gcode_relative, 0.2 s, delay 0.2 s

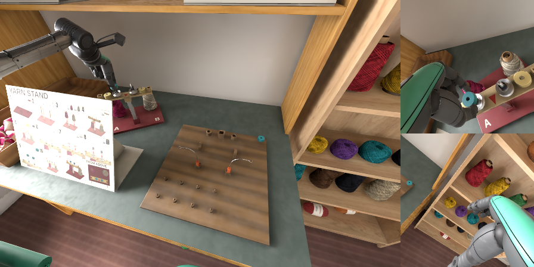R 352 -371 435, 0 0 -100, 100 0 0, 96, tips 15 -12 123, 21 106 124, 4 106 125, -13 107 122, -28 104 102. L 618 477 217, 1 -1 -100, -85 -53 0, 13, tips 15 -29 124, 16 -68 125, 7 -45 70, -10 -42 63, -22 -41 56. Base. Head 12 39. Camera 126 18 508, 70 17 -70, 21 -98 -2

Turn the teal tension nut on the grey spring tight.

T2 G91 G1 X0.0 Y0.0 Z0.0 A0.0 B0.0 C0.0 S0.0
T2 M100 (thumb) -1.2 -0.4 0.3
T2 M100 (index) 0.9 1.1 -0.7
